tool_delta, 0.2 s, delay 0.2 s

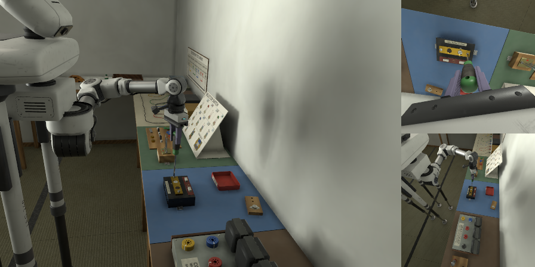R -72 481 1133, 1 100 -1, -59 1 81, 31. Base. Camera 709, 2 37 93, 100 -7 0

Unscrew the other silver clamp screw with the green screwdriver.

R500499505500500488491 B500500500
